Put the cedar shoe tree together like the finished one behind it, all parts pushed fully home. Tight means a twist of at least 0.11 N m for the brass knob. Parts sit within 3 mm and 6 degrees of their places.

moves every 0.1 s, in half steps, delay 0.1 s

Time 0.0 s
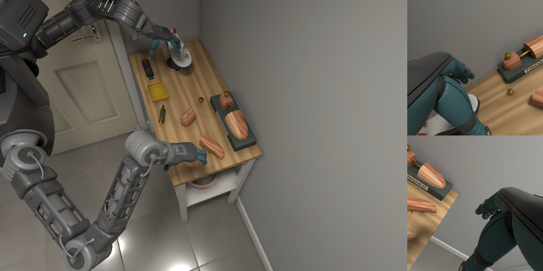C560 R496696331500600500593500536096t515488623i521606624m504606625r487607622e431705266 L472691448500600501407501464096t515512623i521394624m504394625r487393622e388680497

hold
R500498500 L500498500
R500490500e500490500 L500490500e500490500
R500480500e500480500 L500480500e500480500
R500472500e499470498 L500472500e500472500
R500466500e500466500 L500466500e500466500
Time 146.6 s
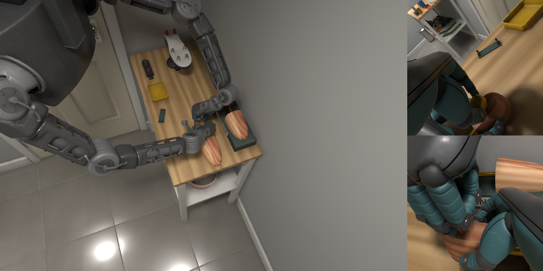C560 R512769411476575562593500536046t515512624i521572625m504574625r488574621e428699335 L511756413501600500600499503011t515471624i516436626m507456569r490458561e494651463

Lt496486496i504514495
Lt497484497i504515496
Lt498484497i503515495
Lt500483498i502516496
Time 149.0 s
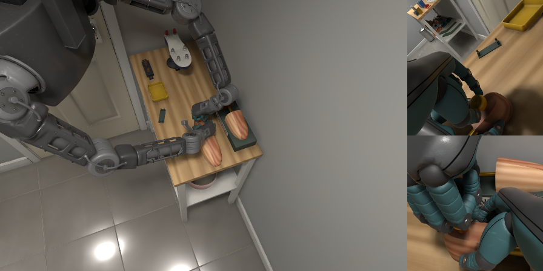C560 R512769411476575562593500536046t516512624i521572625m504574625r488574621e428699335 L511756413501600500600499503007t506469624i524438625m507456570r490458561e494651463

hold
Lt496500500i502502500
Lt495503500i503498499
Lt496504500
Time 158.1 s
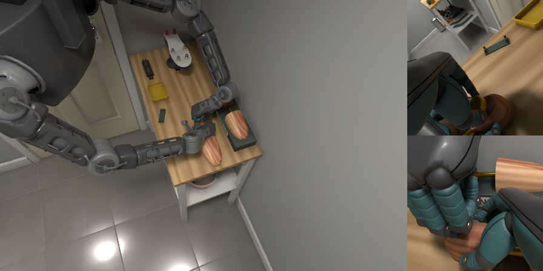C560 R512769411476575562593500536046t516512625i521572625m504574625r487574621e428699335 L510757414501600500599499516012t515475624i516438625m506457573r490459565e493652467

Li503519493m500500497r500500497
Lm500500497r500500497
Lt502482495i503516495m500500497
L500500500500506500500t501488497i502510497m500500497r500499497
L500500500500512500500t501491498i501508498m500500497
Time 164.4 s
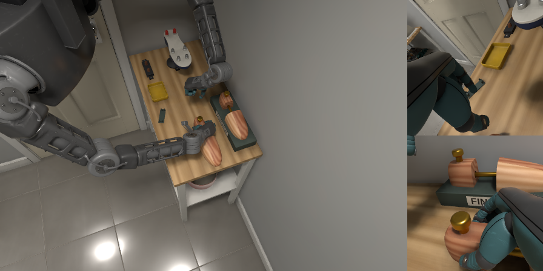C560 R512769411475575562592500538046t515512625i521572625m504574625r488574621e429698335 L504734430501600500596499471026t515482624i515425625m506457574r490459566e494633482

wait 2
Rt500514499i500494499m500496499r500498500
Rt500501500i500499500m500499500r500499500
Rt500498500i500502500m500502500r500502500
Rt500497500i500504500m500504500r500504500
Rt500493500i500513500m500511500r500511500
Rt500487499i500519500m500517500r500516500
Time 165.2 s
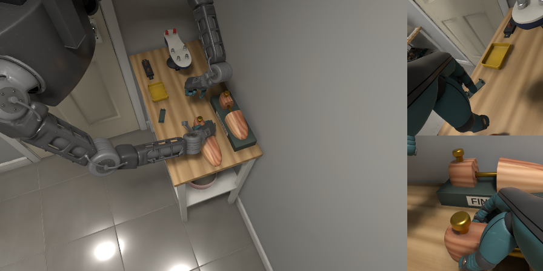C560 R512769411474575562592500539051t515509625i521574625m504576625r488576622e429698335 L504734430501600500596499471026t515482624i515425625m506457574r490459566e494633482

Rt500493500i500514500m500513500r500513500
Rt500498500
hold
hold
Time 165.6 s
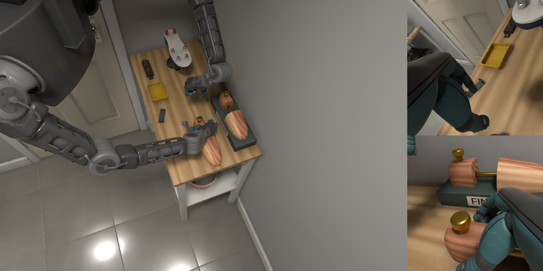C560 R512769411474575562592500539077t515501625i521592626m504592626r488592622e429698335 L504734430501600500596499471026t515482624i515425625m506457574r490459566e494633482

R500496500t500501500
R501490497
R503478492
R507464483
R512452471
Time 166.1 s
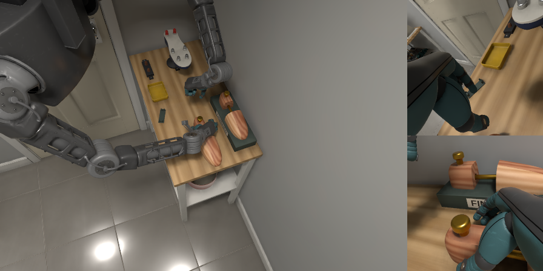C560 R513766410474575562592500539076t515501625i521592626m504592626r488592622e428698333 L504734430501600500596499471026t515482624i515425625m506457574r490459566e494633482

R517442462
R519438457
R518442460
R516450465
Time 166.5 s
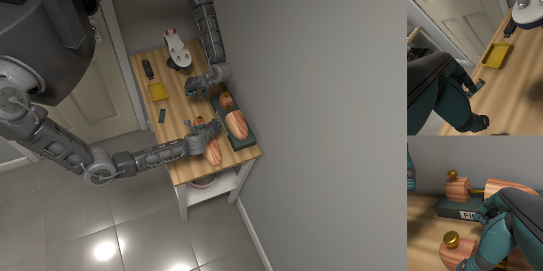C560 R516754403475575561592500539076t515501625i521592626m504592626r488592622e428698325 L504734430501600500596499471026t515482624i515425625m506457574r490459566e494633482

R512460471
R509470478
R506480486
R504490491
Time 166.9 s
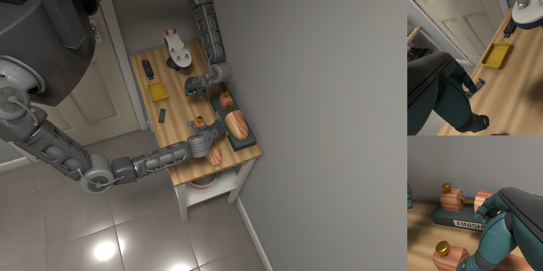C560 R518745396475575561592500539076t515501625i521592626m504592626r488592622e428697319 L504734430501600500596499471026t515482624i515425625m506457574r490459566e494633482

R503496496
hold
hold
hold
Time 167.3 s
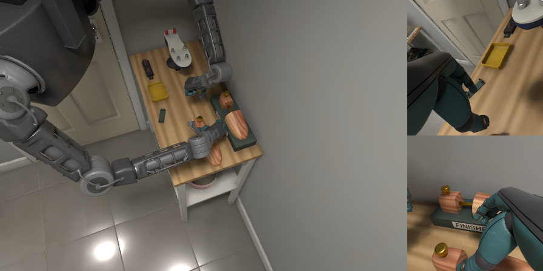C560 R519744395474575561592500539076t515501625i521592626m504592626r488592622e428696319 L504734430501600500596499471026t515482624i515425625m506457574r490459566e494633482

hold
hold
hold
hold
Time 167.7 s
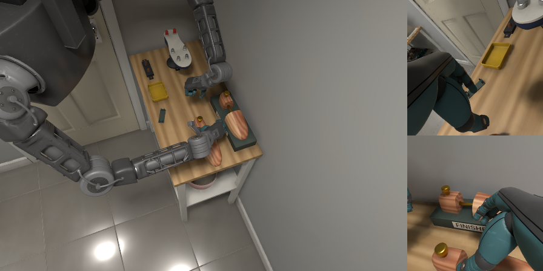C560 R519744395474575561592500539076t515501625i521592626m504592626r488592622e428696319 L504734430501600500596499471026t515482624i515425625m506457574r490459566e494633482

hold
hold
hold
hold
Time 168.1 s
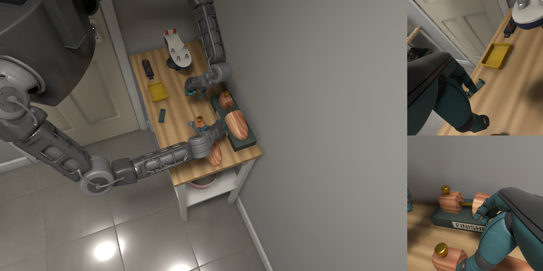C560 R519744395474575561592500539076t515501625i521592626m504592626r488592622e428696319 L504734430501600500596499471026t515482624i515425625m506457574r490459566e494633482

done
